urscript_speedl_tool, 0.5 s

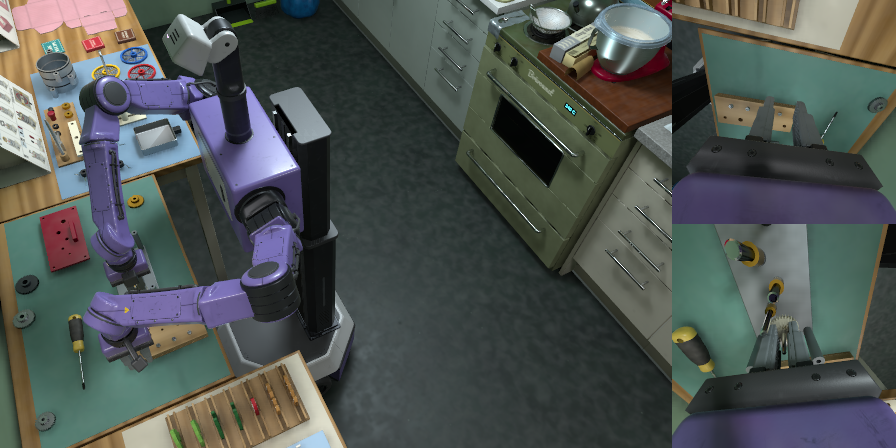R -503 1249 751, 0 100 0, 90 0 44, 15. L -429 1168 521, 1 100 0, -90 0 -44, 29. Base. Camera 1309, 1 79 61, 100 -1 0

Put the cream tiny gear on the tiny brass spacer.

speedl(in_tool([0.000, 0.000, 0.009, 0.00, 0.00, 0.00]), a=5) # right
rq_move(255) # right
speedl(in_tool([0.000, 0.000, 0.000, 0.00, 0.00, 0.00]), a=5) # left
rq_move(177) # left
set_base([0.000, 0.000, 0.000])
